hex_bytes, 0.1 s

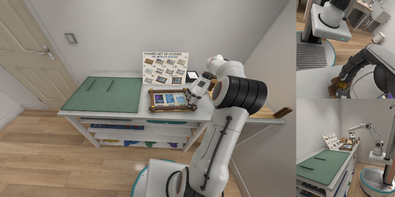R 334 537 474, 0 100 0, -72 0 -69, 26, tips 21 43 177, 34 90 178, 9 90 178, -14 58 92, -31 57 83. Base. Camera 609, 0 71 70, 100 0 0

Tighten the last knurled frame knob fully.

7F57FB8028067F1583CEB8008008008008008008008008008017F680C800800800800800800
